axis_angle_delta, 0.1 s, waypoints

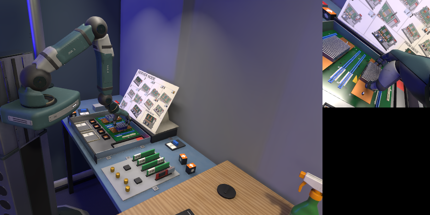R 282 368 892, -8 6 -100, 66 75 -1, 55, tips 15 11 124, 24 81 125, 7 81 125. Base. Camera 752 -729 1548, -19 90 -40, 97 24 9

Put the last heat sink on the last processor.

position: 0.0 0.0 0.1; rotation: -0.22 0.87 0.44 0.1; gripper: 6.4; thumb: 0.0 -0.5 0.0; index: 0.0 0.6 0.0; middle: 0.0 0.6 0.0
base: -0.1 0.0 0.0
